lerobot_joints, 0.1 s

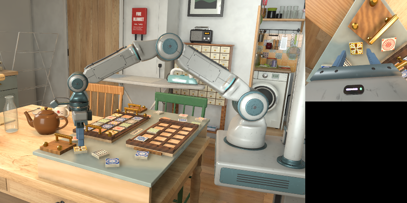R joints -11 53 11 66 -10 62 -11, 682 186 159, 0 0 -100, 55 -84 0, 64. Torso joints 516. Base. Camera 201 1093 556, 21 -95 -23, -97 -23 4
{"j1.pos": -11.1, "j2.pos": 52.9, "j3.pos": 10.7, "j4.pos": 66.2, "j5.pos": -10.0, "j6.pos": 61.8, "j7.pos": -10.7, "grip.pos": 58, "t1.pos": 516.0, "forward.pos": 0.0, "left.pos": 0.0, "turn_left.pos": 0.0}

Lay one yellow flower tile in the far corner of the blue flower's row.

{"j1.pos": -11.1, "j2.pos": 53.9, "j3.pos": 10.6, "j4.pos": 66.6, "j5.pos": -10.1, "j6.pos": 60.6, "j7.pos": -10.8, "grip.pos": 58, "t1.pos": 516.0, "forward.pos": 0.0, "left.pos": 0.0, "turn_left.pos": 0.0}
